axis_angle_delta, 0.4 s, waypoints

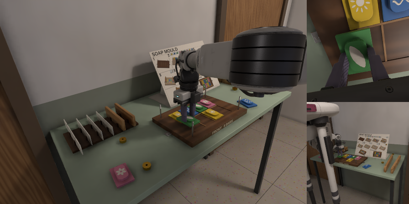R 599 176 66, 1 0 -100, -2 -100 0, 33. Base. Camera 169 652 445, 73 -53 -44, -61 -79 -7

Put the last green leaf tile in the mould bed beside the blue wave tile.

position: -0.8 -2.1 -1.3; rotation: -0.96 0.29 0.03 0.3; gripper: 2.0
base: 0.0 0.0 0.0
